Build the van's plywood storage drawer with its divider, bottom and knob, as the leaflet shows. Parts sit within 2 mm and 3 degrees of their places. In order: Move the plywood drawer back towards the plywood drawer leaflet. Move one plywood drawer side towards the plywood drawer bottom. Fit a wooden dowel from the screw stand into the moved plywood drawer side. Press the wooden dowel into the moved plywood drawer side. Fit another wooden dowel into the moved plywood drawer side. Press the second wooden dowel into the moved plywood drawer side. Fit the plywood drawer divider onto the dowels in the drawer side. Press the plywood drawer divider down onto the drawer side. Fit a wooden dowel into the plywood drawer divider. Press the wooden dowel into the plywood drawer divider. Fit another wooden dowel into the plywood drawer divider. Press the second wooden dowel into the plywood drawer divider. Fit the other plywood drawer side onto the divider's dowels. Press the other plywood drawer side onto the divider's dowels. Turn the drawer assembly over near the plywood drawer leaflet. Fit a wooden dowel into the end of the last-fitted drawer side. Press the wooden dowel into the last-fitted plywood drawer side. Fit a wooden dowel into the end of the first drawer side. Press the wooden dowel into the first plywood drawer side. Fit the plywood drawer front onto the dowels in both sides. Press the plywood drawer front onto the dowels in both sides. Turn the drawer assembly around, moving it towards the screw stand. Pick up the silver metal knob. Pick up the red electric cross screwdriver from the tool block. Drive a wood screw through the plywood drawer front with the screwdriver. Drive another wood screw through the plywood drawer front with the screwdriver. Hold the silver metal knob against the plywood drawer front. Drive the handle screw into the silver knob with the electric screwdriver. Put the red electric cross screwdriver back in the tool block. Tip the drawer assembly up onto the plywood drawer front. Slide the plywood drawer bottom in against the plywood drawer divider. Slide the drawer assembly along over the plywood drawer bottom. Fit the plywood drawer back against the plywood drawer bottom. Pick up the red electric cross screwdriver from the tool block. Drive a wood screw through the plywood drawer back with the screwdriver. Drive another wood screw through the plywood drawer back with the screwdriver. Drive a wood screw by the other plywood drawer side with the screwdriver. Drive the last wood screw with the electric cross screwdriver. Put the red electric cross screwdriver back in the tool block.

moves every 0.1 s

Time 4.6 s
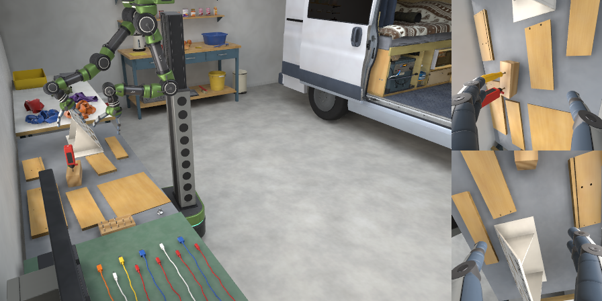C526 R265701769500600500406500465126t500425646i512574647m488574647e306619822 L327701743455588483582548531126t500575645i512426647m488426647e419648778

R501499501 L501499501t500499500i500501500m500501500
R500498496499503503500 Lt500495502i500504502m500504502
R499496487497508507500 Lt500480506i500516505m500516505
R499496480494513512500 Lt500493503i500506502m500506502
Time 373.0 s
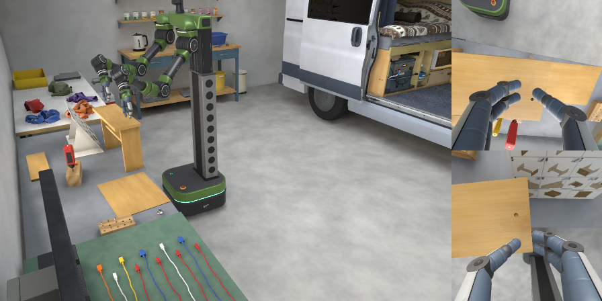C526 R311676813500600500444500583017t500482646i512516647m488517647e345648898 L365676733500600500556500417018t500518646i512483647m488483647e399661811

hold
R496500511 L511500507
R490500522 L522500513
R482500537 L535500520
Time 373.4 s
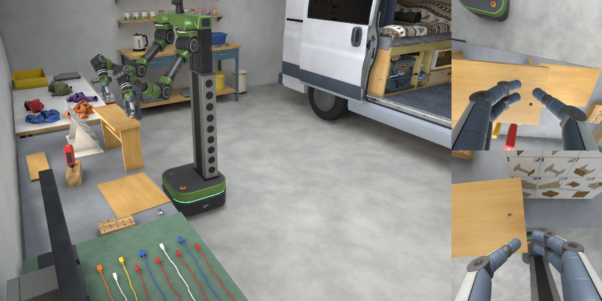C526 R309677817500600500444500583017t500482646i512516647m488517647e344650900 L370677735500600500556500417018t500518646i512483647m488483647e401664812

R476500548 L541499524
R474500552 L538499523
R475500550 L529500518
R480500540 L517500510
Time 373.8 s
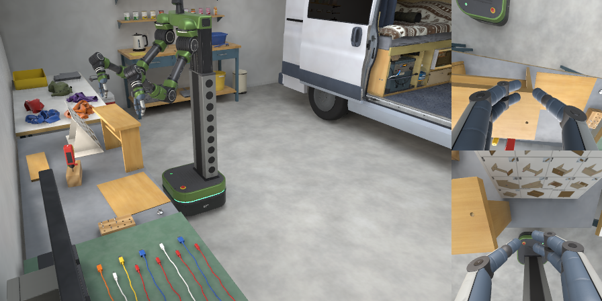C526 R300677834500600499444501583017t500482646i512516647m488517647e340658909 L382677742499600499556500417018t500518646i512483647m488483647e408672817

R486501528
R492500516 L503500502
hold
R499499504
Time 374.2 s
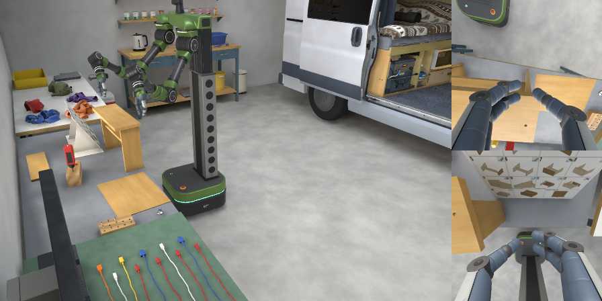C526 R297677839500600500444500583017t500482646i512516647m488517647e339660912 L383677742500600500556500417018t500518646i512483647m488483647e409672817

hold
L500499502
hold
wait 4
L501498501
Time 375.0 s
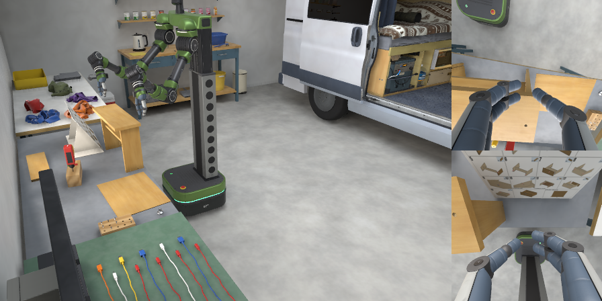C526 R297677839500600500444500583017t500482646i512516647m488517647e339660912 L383677743500600500556500417018t500518646i512483647m488483647e409672817

hold
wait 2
R501499501
R501496501e499495499 L500496502e499496499
R501490501e499489499 L500490502e499490499
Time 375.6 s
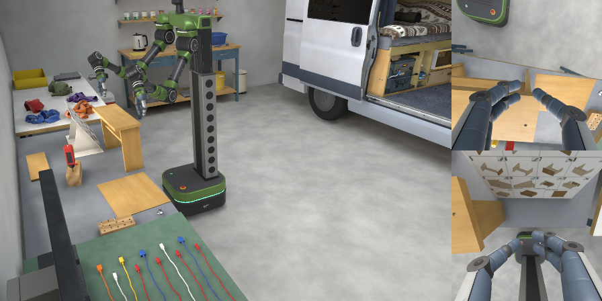C526 R297676839500600500444500583017t500482646i512516647m488517647e339660912 L383676742500600500556500417018t500518646i512483647m488483647e408672817

R500483502e499482499 L500483502e499483499
R500476502e499476499 L501476502e499477499
R501471502e498472499 L501470502e498473498
R501468502e498470498 L501468502e498471497
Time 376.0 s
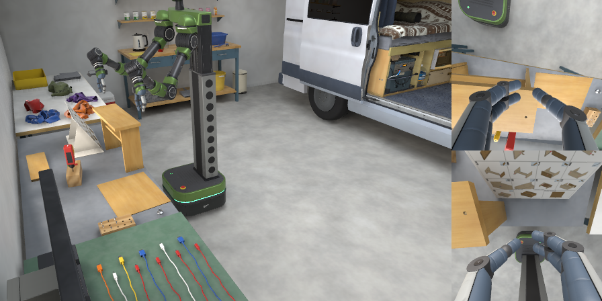C526 R297669839500600500444500583017t500482646i512516647m488517647e338653912 L383669742500600500556500417018t500518646i512483647m488483647e408665817

R501470502e498471499 L501470501e498471498
R500471502e498471499 L500471501e498472498
R500475502e499473499 L500474501e499473499
R501475502e499473499 L500474502e499474499
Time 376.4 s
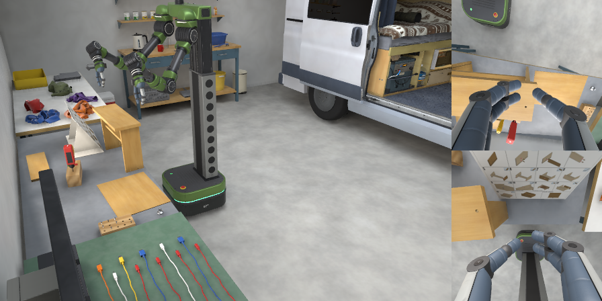C526 R297659839500600500444500583017t500482646i512516647m488517647e338643912 L383659742500600500556500417018t500518646i512483647m488483647e408655816

R501475502e499473499 L501474502e499474499
R501474502e499473499 L501473502e499474499
R501474502e499473499 L501474502e499474499
R501475502e499473499 L501474502e499474499
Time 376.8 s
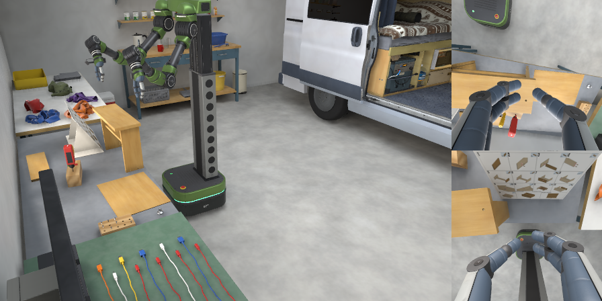C526 R297650839500600500444500583017t500482646i512516647m488517647e338634912 L383650742500600500556500417018t500518646i512483647m488483647e408647816

R501474502e499473499 L500474502e499474499
R500475502e499473499 L500475502e499474499
R500474502e499473499 L500474502e499474499
R500475502e499473499 L501475502e499474499
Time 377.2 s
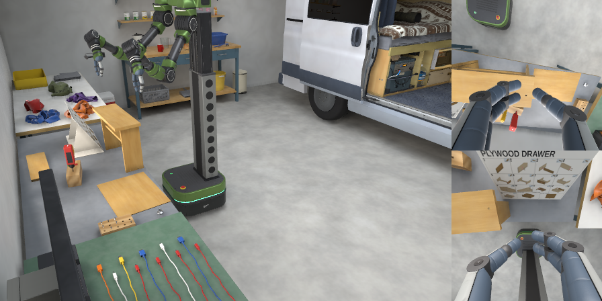C526 R297641839500600500444500583017t500482646i512516647m488517647e338625912 L383641742500600500556500417018t500518646i512483647m488483647e408638816

R501478501e500474500 L501478502e500475500
R501484501e500479501 L501484501e501479502
L501491501
hold
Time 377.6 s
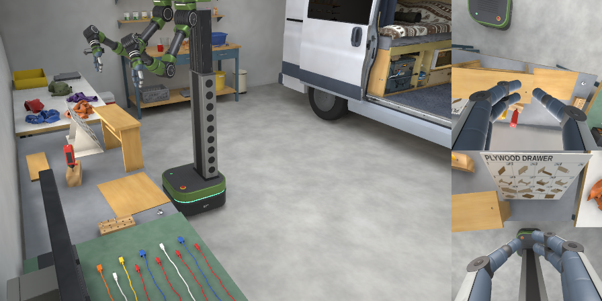C526 R297635839500600500444500583017t500482646i512516647m488517647e339618912 L383635742500600500556500417018t500518646i512483647m488483647e409631817

hold
R500498502 L500498502
hold
hold
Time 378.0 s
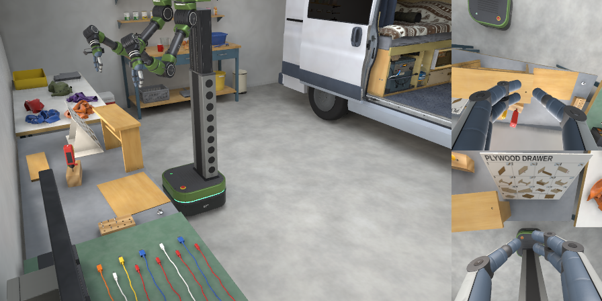C526 R297635839500600500444500583017t500482646i512516647m488517647e339618912 L383635742500600500556500417018t500518646i512483647m488483647e409631817

hold
B503503499
B507507498
B512512496
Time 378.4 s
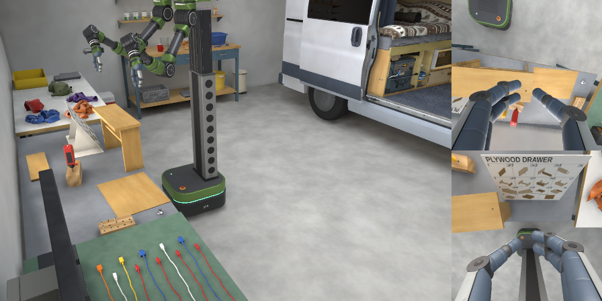C526 R296635838500600499444500583017t500482646i512516647m488517647e338618911 L382634741500600499556500417018t500518646i512483647m488483647e408631815

B517517494
B522523492
B527527491
B531531489
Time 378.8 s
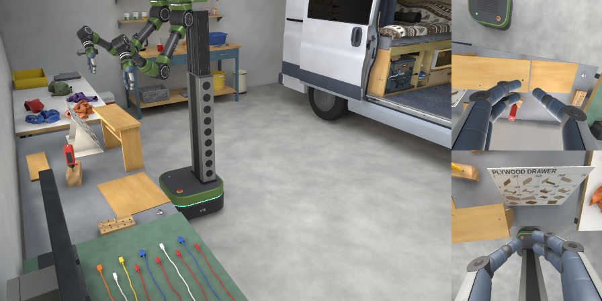C526 R290635829500600500446500584017t500482646i512516647m488517647e334618900 L374635730500600500554500416018t500518646i512483647m488483647e401631803

B534534488
B537537487
B541540486
B544544484
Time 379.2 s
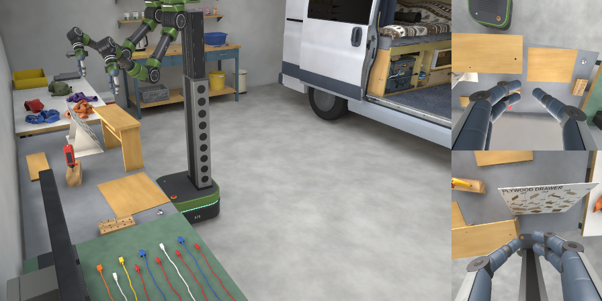C526 R278635810500600500450500587017t500482646i512516647m488517647e326618882 L357635707500600500550500413018t500518646i512483647m488483647e390631783

B546546484
B548548483
B550549483
B551550482
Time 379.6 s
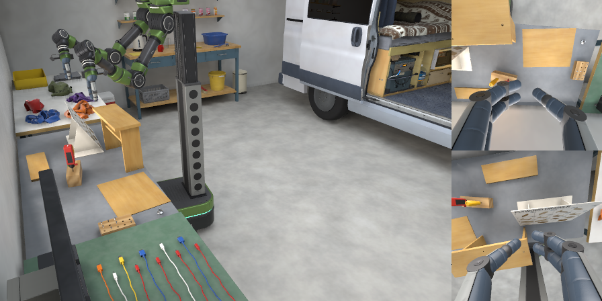C526 R265635791500600500454500589017t500482646i512516647m488517647e315618859 L339635685500600500546500411018t500518646i512483647m488483647e373631757

B551550483
B550550482
B550549483
B549548483
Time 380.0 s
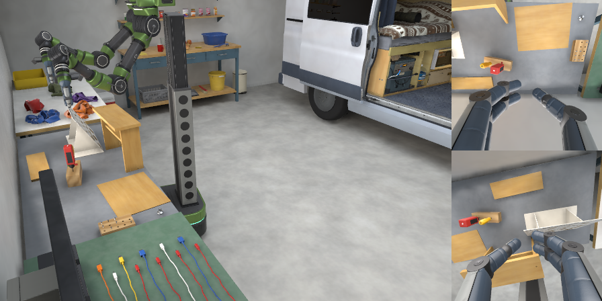C526 R248635771500600500459500591017t500482646i512516647m488517647e302618836 L316635661500600500541500409018t500518646i512483647m488483647e354631730

B547547484
B544545484
B542542485
B539538486
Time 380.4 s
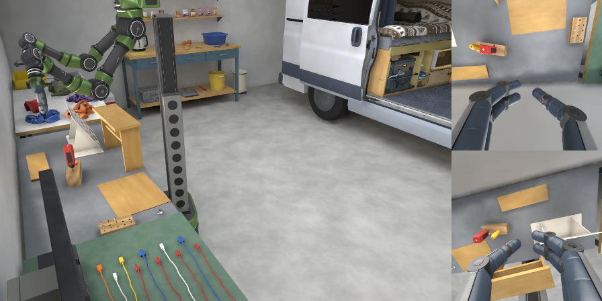C526 R231635751500600500464500593017t500482646i512516647m488517647e289618816 L293635637500600500536500407018t500518646i512483647m488483647e337631707

B536535488
B532532489
B528528490
B523523492
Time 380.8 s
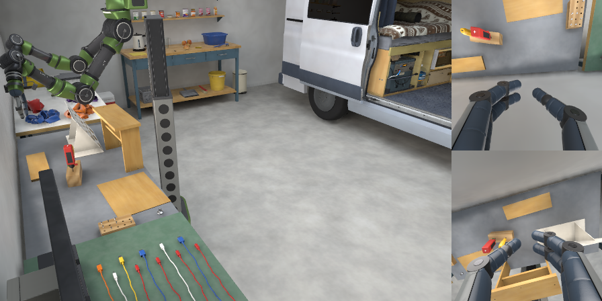C526 R220635741500600500467500594017t500482646i512516647m488517647e279619801 L279635625500600500533500406018t500518646i512483647m488483647e323631692

B518519494
B514514495
B509509496
B504504498
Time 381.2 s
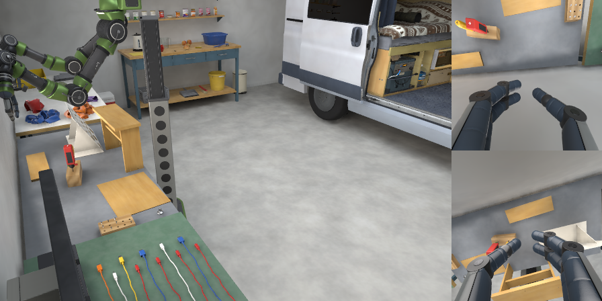C526 R215635735500600500468500595017t500482646i512516647m488517647e275619795 L271635619500600500532500405018t500518646i512483647m488483647e317631684

hold
hold
hold
hold
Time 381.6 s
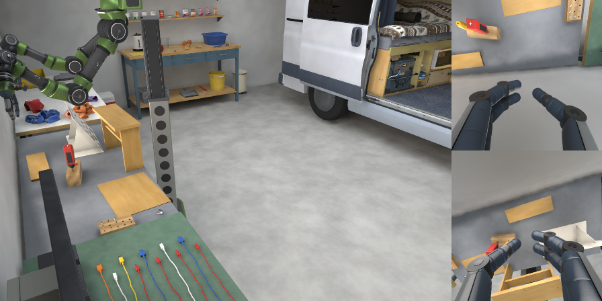C526 R215635736500600500468500595017t500482646i512516647m488517647e275618795 L272635620500600500532500405018t500518646i512483647m488483647e316631684

hold
L498507510502503499500
L497515523503506497500
L496525540506511495500
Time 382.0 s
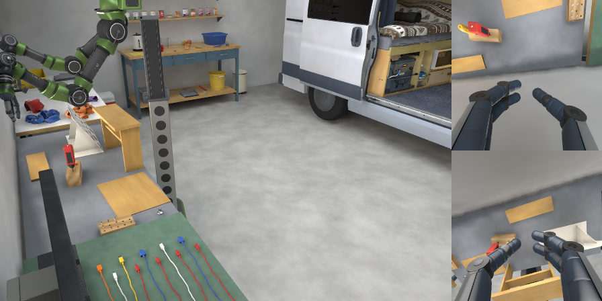C526 R215635735500600500468500595017t500482646i512516647m488517647e274618795 L271638622501600502529501404018t500518646i512483647m488483647e317632686

L496533551508514494500
L496540558509516493500
L498544561510517492500
L500546562512517492500
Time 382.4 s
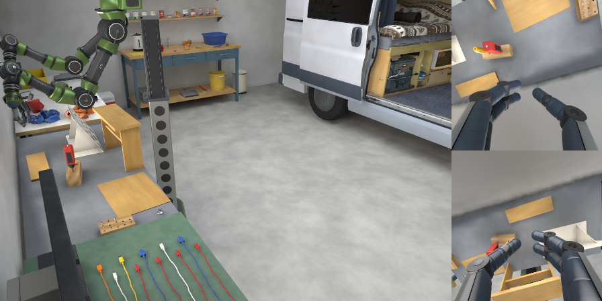C526 R215635736500600500468500595017t500482646i512516647m488517647e275618795 L269653644512599512509511401018t500518646i512483647m488483647e320639697

L502547561513517492500
L504549560514516492500
L505550560515515492500
L505550561515514492500
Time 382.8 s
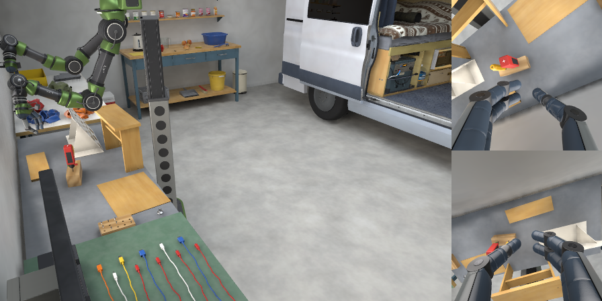C526 R215635735500600500468500595017t500482646i512516647m488517647e275618795 L270668662524594523493525404018t500518646i512483647m488483647e327645707

L504549561515513493500
L504547562515512494500
L504545564516512494500
L505542566515512494500
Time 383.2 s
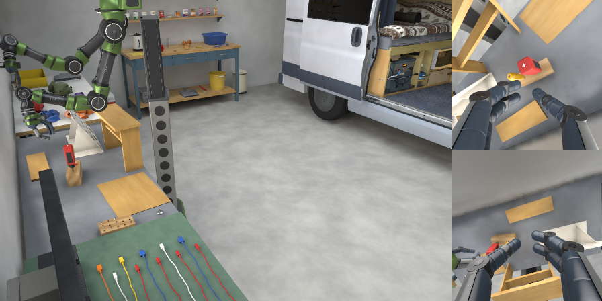C526 R215635735500600500468500595017t500482646i512516647m488517647e275618795 L272687687538585536480546413018t500518646i512483647m488483647e332649714

L507538568515513493500
L510534570514514493500
L513531571514514492500
L517529571515515491500
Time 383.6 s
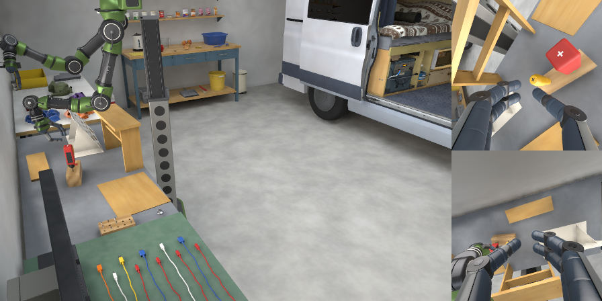C526 R215635735500600500468500595017t500482646i512516647m488517647e274618795 L275699712553574542472562427018t500518646i512483647m488483647e335650720

L521528571516516488500
L526529568518516485500
L531529564520515482500
L537528557522514481500
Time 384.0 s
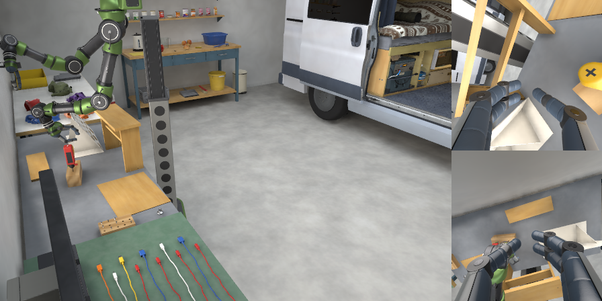C526 R215635736500600500468500595017t500482646i512516647m488517647e274618795 L285710735574552544473582449018t500518646i512483647m488483647e334650725

L542526552523513480500
L549523547525513480500
L554521544525513482500
L556517539524512484500
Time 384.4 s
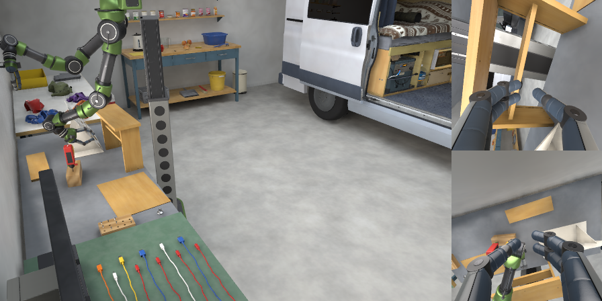C526 R215635736500600500468500595017t500482646i512516647m488517647e274618795 L302717752590519540489597479018t500518646i512483647m488483647e331650729

L553514532521511487500
L542510523516508491500
L530506516511505494500
L517503509507503497500
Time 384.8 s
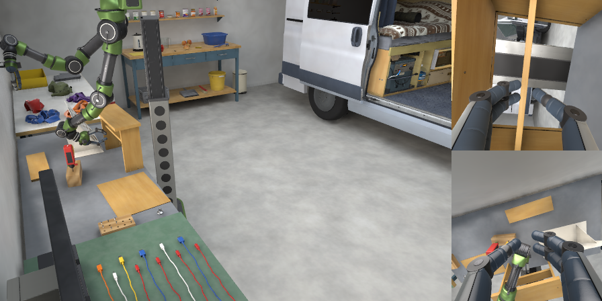C526 R215635736500600500468500595017t500482646i512516647m488517647e274618795 L316720760594501533499600498018t500518646i512483647m488483647e333650732

L508501504
L503500501
hold
hold
hold
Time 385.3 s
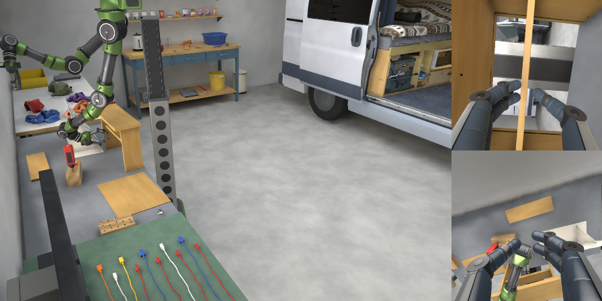C526 R215635736500600500468500595017t500482646i512516647m488517647e274618795 L318720760595500532500600500018t500518646i512483647m488483647e333650732

Lt500508500i500492500m500492500
Lt500511500i500489500m500489500
hold
hold
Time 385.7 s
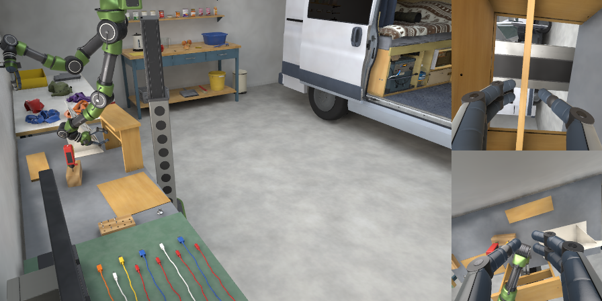C526 R215635736500600500468500595017t500482646i512516647m488517647e274618795 L318720760595500532500600500038t500528646i512473647m488473647e333650732

hold
hold
L504499502
L508498504
L513498505500500499500
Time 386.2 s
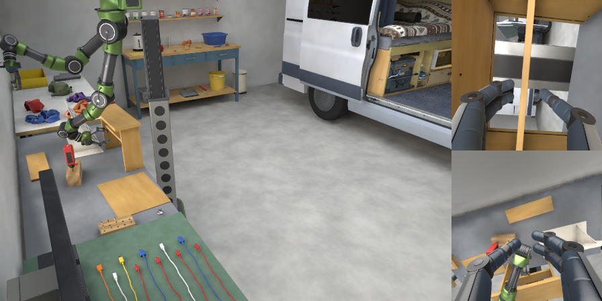C526 R215635736500600500468500595017t500482646i512516647m488517647e274618795 L318720761595500532499600500040t500529646i512472647m488472647e334650732

L515497506
L516498506
L517498506
L519498507
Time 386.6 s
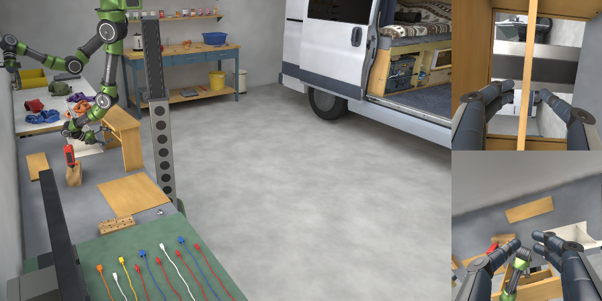C526 R215635736500600500468500595017t500482646i512516647m488517647e274618795 L324720763595500532500600500040t500529646i512472647m488472647e340652732

L521498508
L522499508
L523500508
L522500507
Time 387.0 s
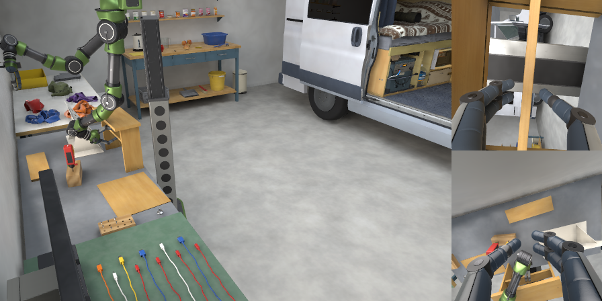C526 R215635736500600500468500595017t500482646i512516647m488517647e274618795 L331719765595500532500600500040t500529646i512472647m488472647e348653731

L522500507
L517500506
L510499504
hold
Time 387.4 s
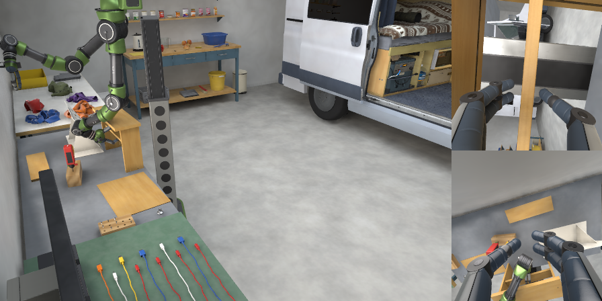C526 R215635736500600500468500595017t500482646i512516647m488517647e274618795 L337719767595500532500600500040t500529646i512472647m488472647e353654730

hold
hold
Lt500495500i500505500m500504500
Li500506500m500505500
Lt500495500i500506500m500505500
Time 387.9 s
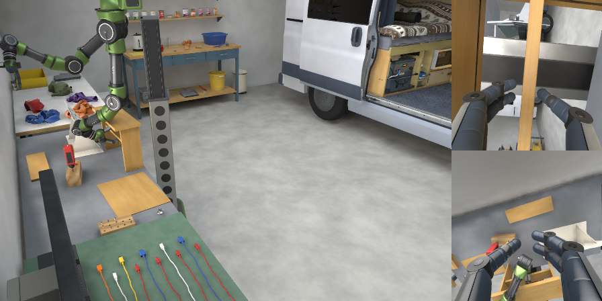C526 R215635736500600500468500595017t500482646i512516647m488517647e274618795 L337719767595499532500600500032t500525646i512476647m488476647e354654730

Lt500495500i500506500m500505500
Lt500495500i500506500m500505500
Lt500495500i500506500m500505500
Lt500495500i500506500m500505500
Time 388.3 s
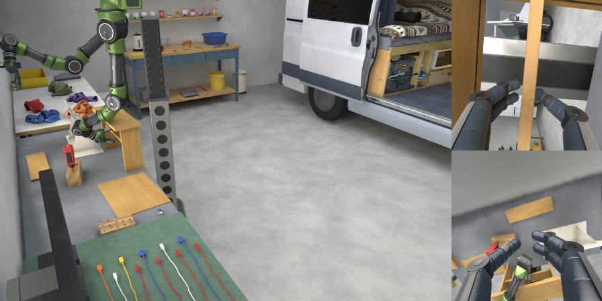C526 R215635736500600500468500595017t500482646i512516647m488517647e274618795 L337719767595499532500600500020t500519646i512483647m488481647e354654730

Lt500495500i500506500m500505500
Lt500495500i500506500m500505500
Lt500495500i500506500m500505500
Lt500500499i500501499m500505500
